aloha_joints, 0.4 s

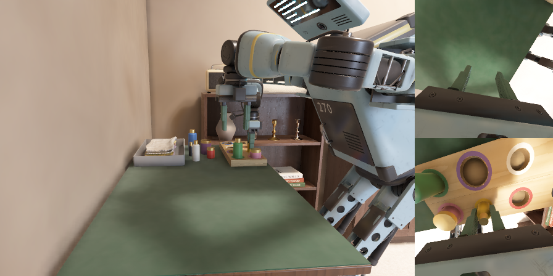R joints 128 53 -122 134 78 -69 82, 353 -225 58, -1 0 -100, 0 -100 0, 27. L joints 119 35 -82 102 -86 98 -17, 498 153 212, 0 -1 -100, -99 -10 0, 55. Torso joints 406. Base. Camera 643 915 338, -8 -98 -21, -100 8 0
[2.078, 0.619, -1.440, 1.776, -1.501, 1.712, -0.305, 0.50, 2.230, 0.917, -2.138, 2.338, 1.369, -1.196, 1.428, 0.24, 0.406, 0.000, 0.000, 0.000]

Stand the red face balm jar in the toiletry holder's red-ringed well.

[2.078, 0.619, -1.440, 1.777, -1.501, 1.712, -0.305, 0.50, 2.234, 0.919, -2.135, 2.341, 1.374, -1.199, 1.428, 0.38, 0.406, 0.000, 0.000, 0.000]
